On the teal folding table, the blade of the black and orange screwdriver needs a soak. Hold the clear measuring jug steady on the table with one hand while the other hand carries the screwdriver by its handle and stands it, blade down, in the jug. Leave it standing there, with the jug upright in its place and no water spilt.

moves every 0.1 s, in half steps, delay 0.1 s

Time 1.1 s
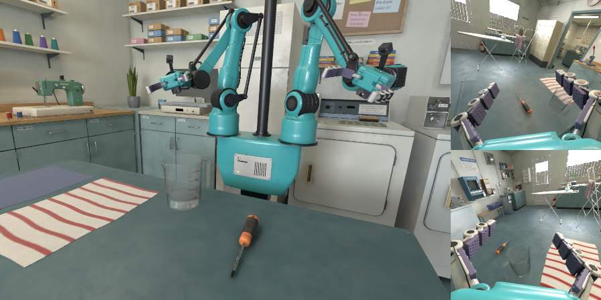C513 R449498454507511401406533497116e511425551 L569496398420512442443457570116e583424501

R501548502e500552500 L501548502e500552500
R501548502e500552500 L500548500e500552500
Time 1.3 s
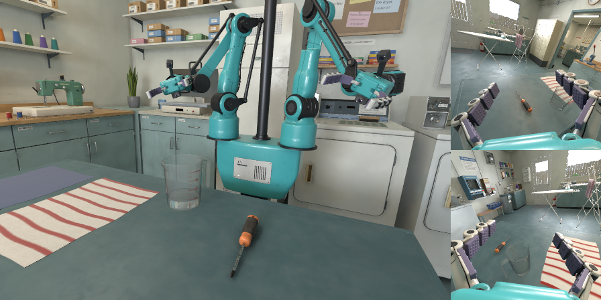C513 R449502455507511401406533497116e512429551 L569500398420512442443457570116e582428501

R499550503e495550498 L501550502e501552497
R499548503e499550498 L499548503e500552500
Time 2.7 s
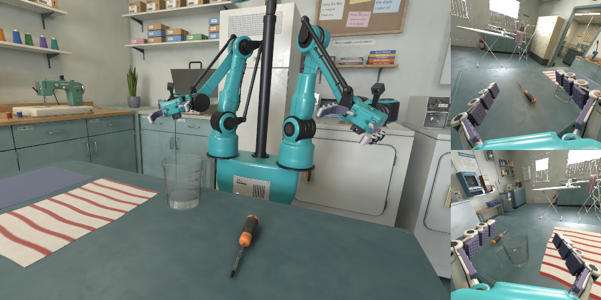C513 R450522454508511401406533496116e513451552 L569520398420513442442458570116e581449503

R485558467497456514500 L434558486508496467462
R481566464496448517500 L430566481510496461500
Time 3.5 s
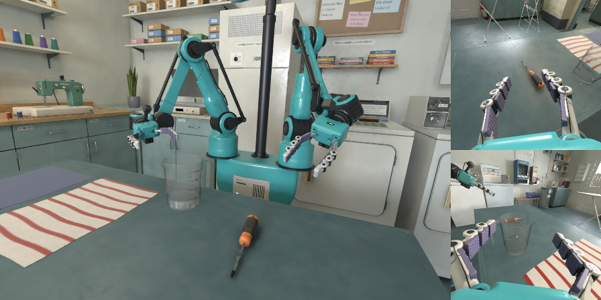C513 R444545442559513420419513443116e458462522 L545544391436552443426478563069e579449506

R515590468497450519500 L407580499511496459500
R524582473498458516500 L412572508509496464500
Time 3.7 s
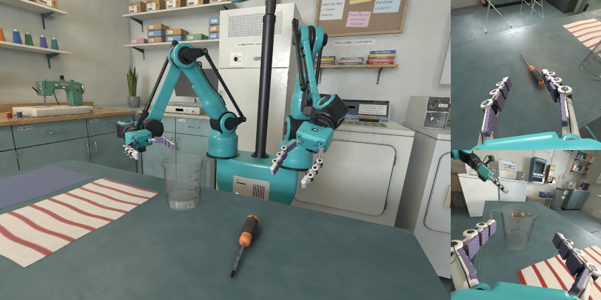C513 R444555437573517433432506427116e448472512 L535553390447564445422488561069e578449501

R526572479498466512500 L425560511508496471500
R523554486499476509500 L443546513507498480500
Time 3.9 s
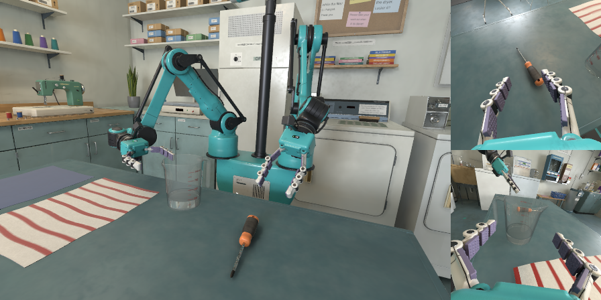C513 R445561435579519441439503420116e446475509 L528558390453570446421493560069e576450499

R518538491499484507500 L459532510505498485500
R513522495500490504500 L475520508
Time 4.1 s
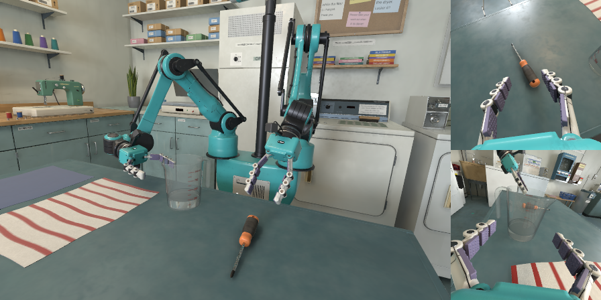C513 R448567434583521449447501415116e444480503 L522564391460575447419499559069e573450494

L489508505502500495500
hold
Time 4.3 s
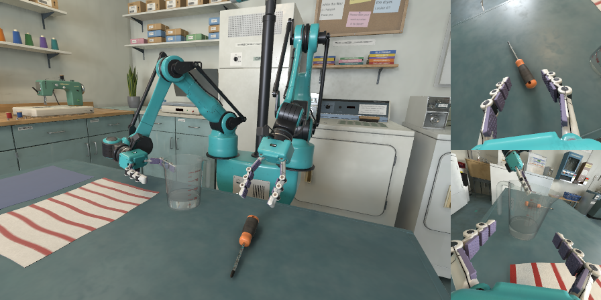C513 R448569433584522451449500414116e443481502 L520565392462576447419500559069e573451493

hold
hold
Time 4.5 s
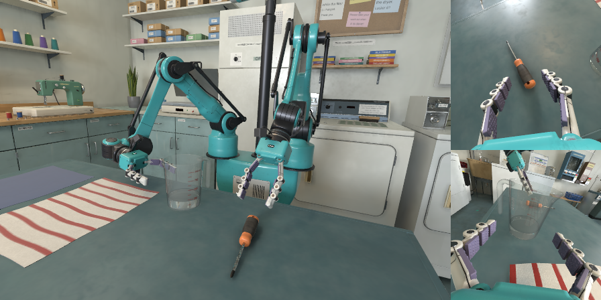C513 R449569433585522452450500413116e443481502 L519566392462577448419501559069e572451493

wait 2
R503494501 L503494501
hold
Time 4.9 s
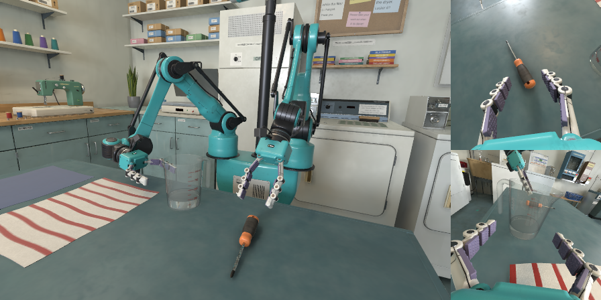C513 R449569433585522451450500413116e443481502 L519566392462577448419501559069e572451493

hold
L503496501
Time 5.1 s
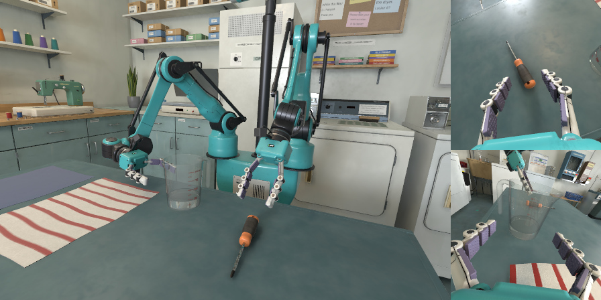C513 R449569433585522451450500413116e444481502 L519566392462577448419501559069e572451493

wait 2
R523508486 L500518494
R544520471 L497538486
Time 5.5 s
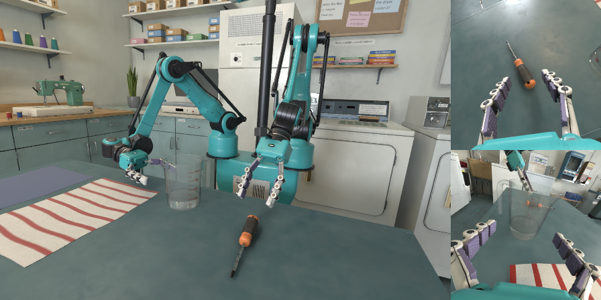C513 R449569433585522451450500413116e444481502 L519566392462577448419501559069e572451492

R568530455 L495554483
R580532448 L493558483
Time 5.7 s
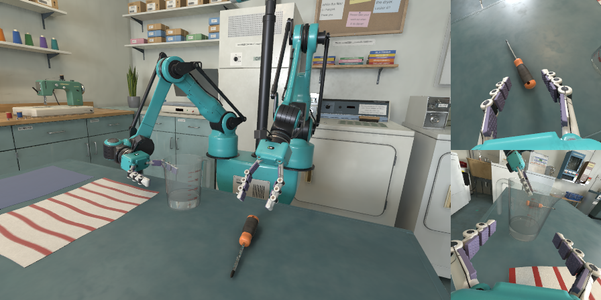C513 R453571430585522451450500413116e445483498 L519570390462576448419501559069e570452486

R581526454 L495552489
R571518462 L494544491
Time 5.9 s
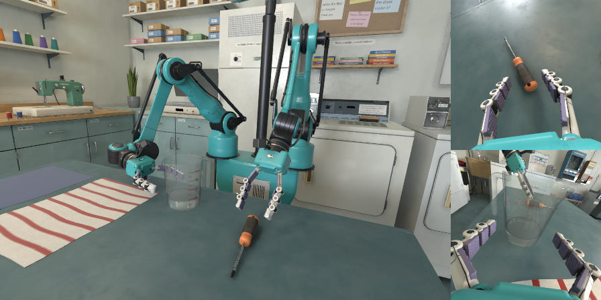C513 R458574426585522452450500413116e446484496 L518574389462576448419501559069e568453483

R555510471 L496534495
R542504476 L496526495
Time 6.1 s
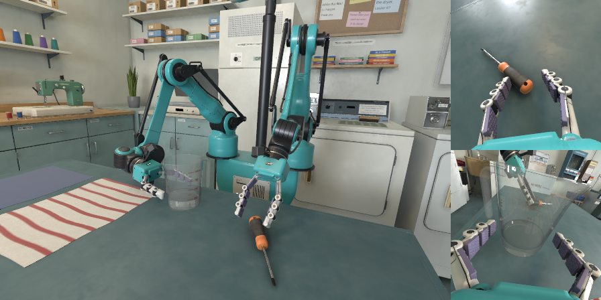C513 R465576423585522452450500413116e448485493 L518578388462576448419501559069e566455478

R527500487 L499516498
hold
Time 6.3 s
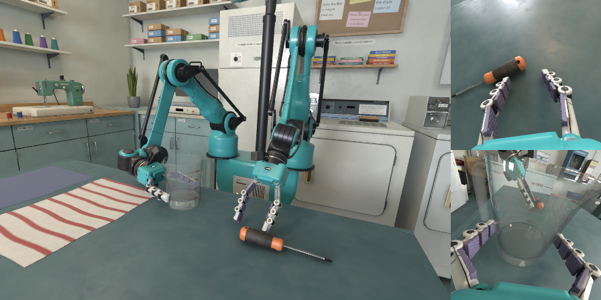C513 R469577420585522452450500413116e450485491 L517581388462576448419501559069e564457475

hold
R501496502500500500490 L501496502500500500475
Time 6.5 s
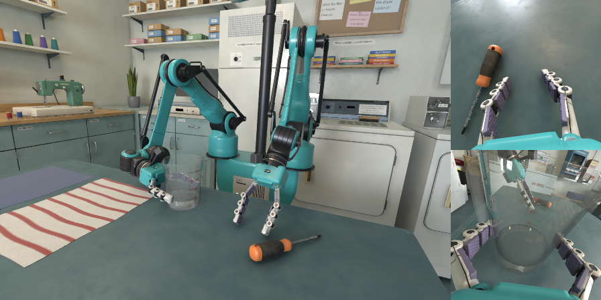C513 R470577419585522451450500413116e451485490 L517582387462577448419500559069e564457473

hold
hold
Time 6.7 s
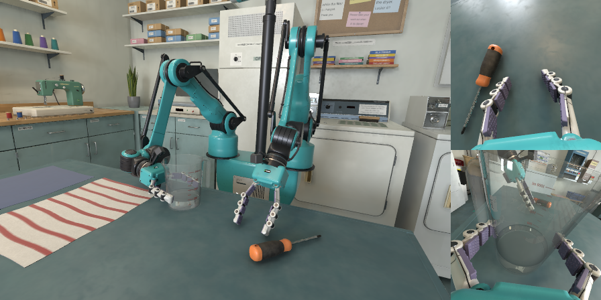C513 R470577420585522451450500413116e451485490 L517582387462577448419501559068e564457473

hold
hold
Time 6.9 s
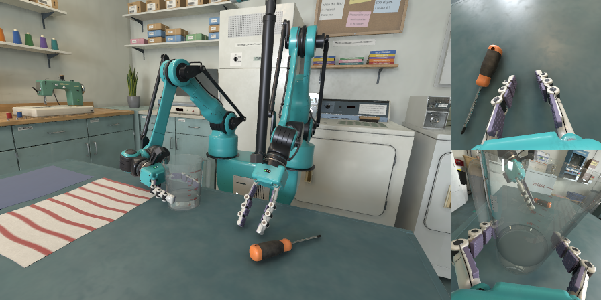C513 R470577420585522452450500413109e451485490 L517582387462577448419500559044e564457473

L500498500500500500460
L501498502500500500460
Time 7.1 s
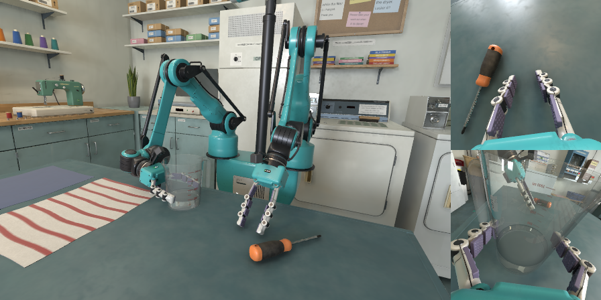C513 R470577420585522452450500413109e451485490 L517582387462577448419500559041e564457473

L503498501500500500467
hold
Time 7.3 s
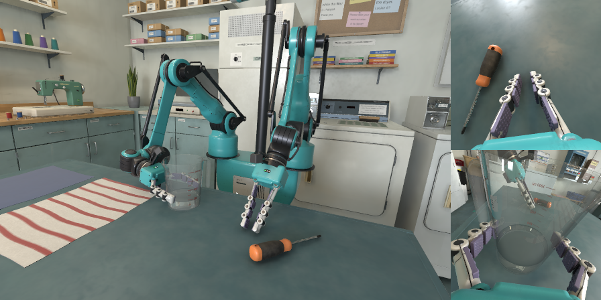C513 R470577420585522452450500413109e451485490 L517582387462577448419500559008e564457473

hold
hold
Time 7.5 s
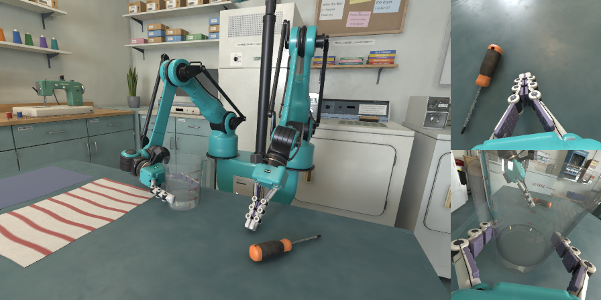C513 R470577420585522452450500413109e451485490 L517582387462577448419500559000e564457473

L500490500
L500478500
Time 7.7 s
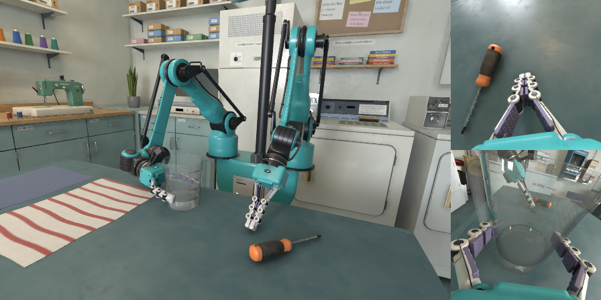C513 R470577420585522451450500413109e451485490 L517582387462577448419500559000e564457473

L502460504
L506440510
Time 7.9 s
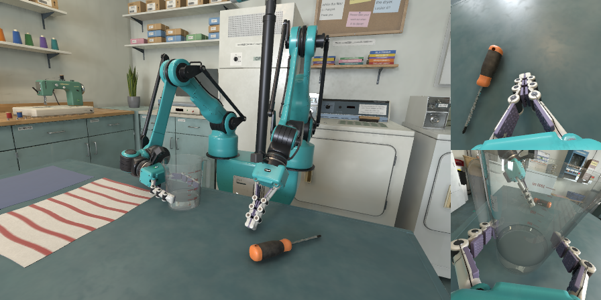C513 R470577420585522451450500413109e451485490 L517580387462577448419500559000e565456476

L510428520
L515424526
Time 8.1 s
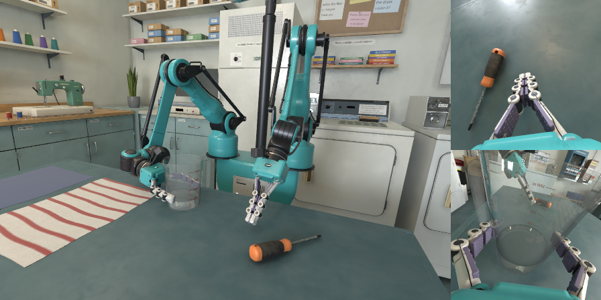C513 R470577420585522451450500413109e451485490 L518575388462577448419500559000e568453483

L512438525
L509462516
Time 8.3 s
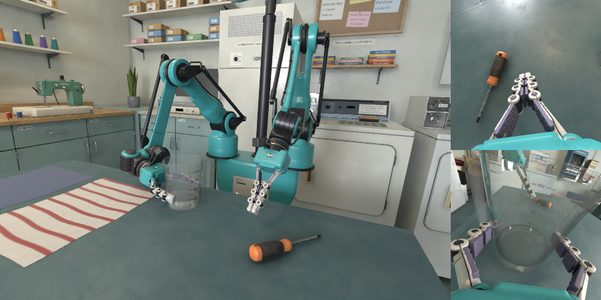C513 R470577420585522451450500413109e451485490 L518570390462577448419500559000e570452487

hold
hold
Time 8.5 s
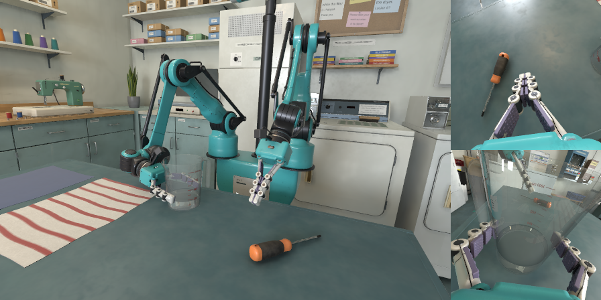C513 R470577420585522451450500413109e451485490 L519566392462577448419500559000e572451493

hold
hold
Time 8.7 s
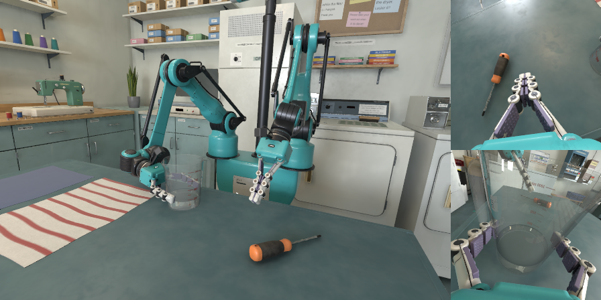C513 R470577420585522451450500413109e451485490 L519566392462577448419500559000e572451493

L500496489506504493540
L498494475515510483540
L497490451527516470540
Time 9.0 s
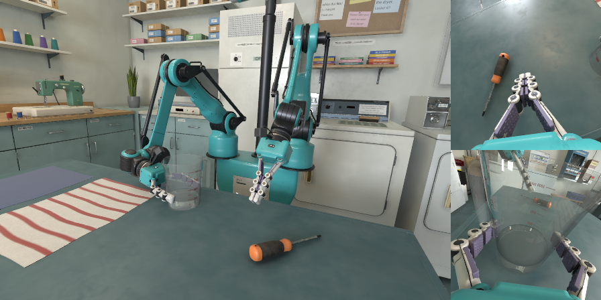C513 R470577420585522451450500413109e451485490 L519566391463577449420501560000e572451493

L497486434534522460540
L498480421539526454540
